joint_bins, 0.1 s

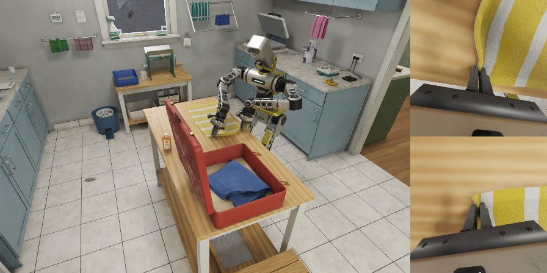R joints 92 -11 -112 38 87 -70 -115, 620 22 867, 36 -12 -92, -20 -98 5, 9. L joints 96 40 -105 115 83 -70 -125, 412 108 866, 14 -11 -98, -37 -93 5, 5. Torso joints 357. Base. Camera 1654 1010 1818, -58 -60 -56, -72 70 -1

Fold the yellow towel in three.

128 128 128 129 128 128 128 20 128 128 128 128 128 128 128 9 128 128 128 128
